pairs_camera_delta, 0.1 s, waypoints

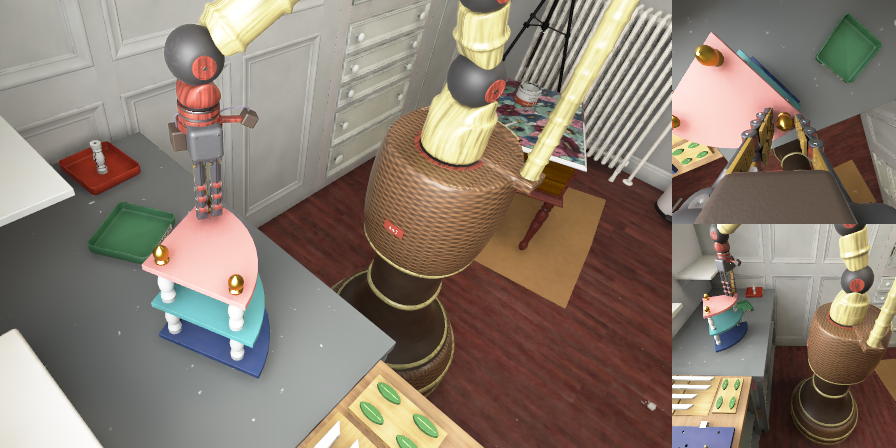R -239 -45 851, -14 70 70, -43 -68 60, 34. Base. Camera 1628, 14 -70 -70

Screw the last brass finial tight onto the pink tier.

position x=+0 y=+0 z=+0 rotation rx=+5.6 ry=-27.9 rz=-28.0 | base forward=+1 left=+0 turn_left=+0.0
